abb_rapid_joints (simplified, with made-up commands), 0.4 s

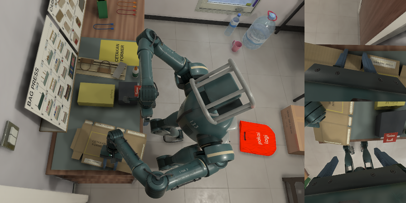R joints 126 24 -89 105 -55 96 -97, 340 -45 244, 0 0 -100, 0 -100 0, 110. L joints 103 15 -116 85 80 -95 -43, 532 153 30, 22 53 -81, 93 -38 1, 43. Torso joints 263. Base. Camera 488 319 1259, -18 -37 -91, -98 18 12
T_ROB_R: MoveAbsJ [125.7,24.1,-89.1,104.8,-54.7,96.2,-97.1], v10, fine, tool0;
T_ROB_R: g_MoveTo 110.0;
T_ROB_L: MoveAbsJ [103.3,14.6,-115.6,85.4,80.0,-94.6,-43.3], v10, fine, tool0;
T_ROB_L: g_MoveTo 43.2;
Set_torso [263.2];
Set_base [0.0,0.0,0.0];

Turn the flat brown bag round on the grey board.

T_ROB_R: MoveAbsJ [125.7,24.1,-89.2,104.8,-54.7,96.1,-97.1], v10, fine, tool0;
T_ROB_L: MoveAbsJ [102.8,13.9,-114.4,88.0,89.4,-102.2,-23.8], v150, fine, tool0;
T_ROB_L: g_MoveTo 41.3;
